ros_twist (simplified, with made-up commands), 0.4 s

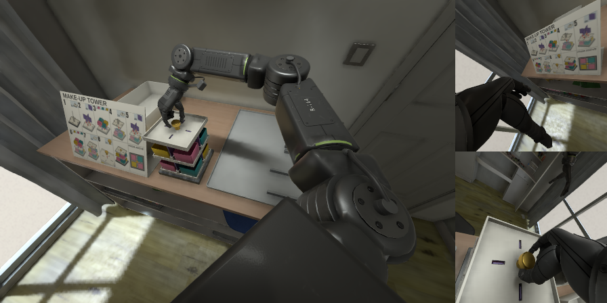R 572 -167 242, 0 0 -100, -7 100 0, 21, tips 13 16 104, 13 62 106, 6 36 62, -9 34 55, -18 33 50. L 504 264 306, 0 0 -100, -100 0 0, 81, tips 13 10 103, 18 -89 104, 3 -90 105, -11 -90 102, -24 -88 86. Base. Head -38 49. Camera 116 -48 583, 52 -40 -76, -61 -79 0

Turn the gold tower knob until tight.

right_twist: {linear: {x: -0.002, y: -0.001, z: -0.002}, angular: {x: -0.01, y: -0.01, z: -0.37}}
right_gripper: {position: 0.001}
right_thumb: {thumb_x: 0.003, thumb_y: 0.030, thumb_z: -0.007}
right_index: {index_x: 0.005, index_y: -0.035, index_z: -0.011}
right_middle: {middle_x: 0.000, middle_y: 0.000, middle_z: -0.003}
right_ring: {ring_x: 0.000, ring_y: 0.000, ring_z: -0.003}
right_little: {little_x: 0.000, little_y: 0.000, little_z: 0.000}
left_twist: {linear: {x: 0.000, y: 0.000, z: 0.000}, angular: {x: 0.00, y: 0.00, z: 0.00}}
left_gripper: {position: 0.081}
left_thumb: {thumb_x: 0.000, thumb_y: 0.000, thumb_z: 0.000}
left_index: {index_x: 0.000, index_y: 0.000, index_z: 0.000}
left_middle: {middle_x: 0.000, middle_y: 0.000, middle_z: 0.000}
left_ring: {ring_x: 0.000, ring_y: 0.000, ring_z: 0.000}
left_little: {little_x: 0.000, little_y: 0.000, little_z: 0.000}
cmd_vel: {linear: {x: 0.000, y: 0.000}, angular: {z: 0.000}}
head: {pan: 0.00, tilt: 0.00}
